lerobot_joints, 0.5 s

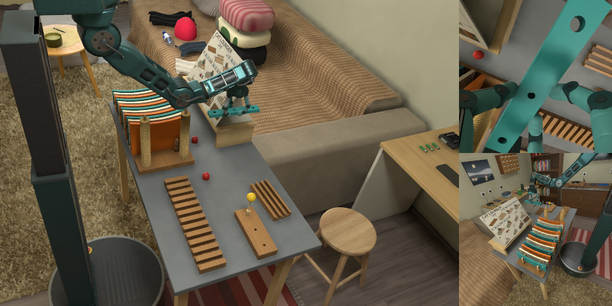R joints -6 40 70 42 -100 107, 581 157 1053, 0 -1 -100, 0 -100 1, 41, tips 0 -32 152, 23 13 151, -24 14 151. Torso joints 838. Base. Camera 27 -1074 2014, 31 68 -66, 94 -32 11
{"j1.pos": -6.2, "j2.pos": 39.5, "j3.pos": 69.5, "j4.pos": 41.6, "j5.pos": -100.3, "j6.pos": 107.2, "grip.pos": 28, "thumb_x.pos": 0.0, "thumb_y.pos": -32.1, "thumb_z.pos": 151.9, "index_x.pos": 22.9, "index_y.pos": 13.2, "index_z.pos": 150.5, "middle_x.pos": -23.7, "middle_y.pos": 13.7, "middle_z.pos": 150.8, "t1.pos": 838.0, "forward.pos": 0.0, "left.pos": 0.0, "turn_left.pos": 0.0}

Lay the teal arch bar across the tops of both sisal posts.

{"j1.pos": -11.1, "j2.pos": 26.7, "j3.pos": 104.9, "j4.pos": 43.6, "j5.pos": -109.8, "j6.pos": 126.2, "grip.pos": 17, "thumb_x.pos": 0.0, "thumb_y.pos": -19.2, "thumb_z.pos": 147.1, "index_x.pos": 21.5, "index_y.pos": 5.3, "index_z.pos": 149.6, "middle_x.pos": -23.6, "middle_y.pos": 5.6, "middle_z.pos": 149.2, "t1.pos": 838.1, "forward.pos": 0.0, "left.pos": 0.0, "turn_left.pos": 0.0}
